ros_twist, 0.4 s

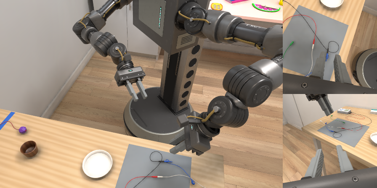R 394 330 104, 8 94 -34, 99 -2 16, 30. L 416 569 107, 42 -31 -85, -59 -81 0, 20. Camera 690 799 682, -38 -59 -71, -85 53 2

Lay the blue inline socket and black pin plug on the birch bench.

finished: true
